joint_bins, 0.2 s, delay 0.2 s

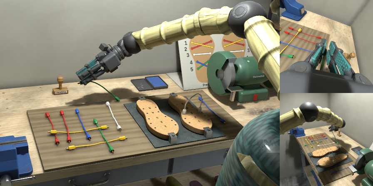R joints 116 23 30 65 27 -49 79, 1000 -114 992, 23 81 -54, 96 -26 1, 13. Torso joints 589. Camera -190 627 1652, 67 -58 -46, -62 -78 8

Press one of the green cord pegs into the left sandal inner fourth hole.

148 125 113 137 117 121 139 1 128
